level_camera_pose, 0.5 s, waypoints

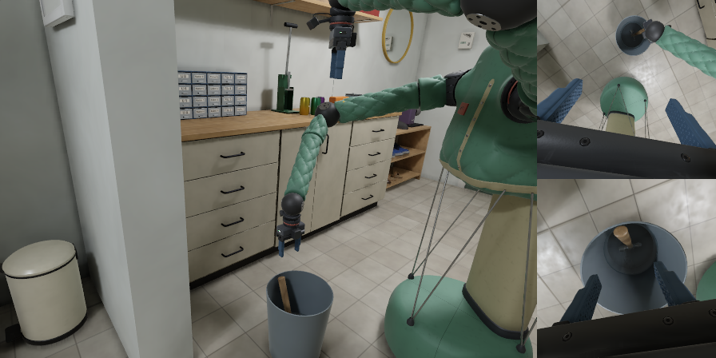R 112 691 1080, 0 100 0, 82 0 57, 70. L 201 3 963, 0 100 0, 8 0 100, 110. Camera 1132, 1 33 94, 100 -4 0
R528673520500600500582500557070 L550501491500600500508500600110

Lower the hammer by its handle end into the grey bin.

done
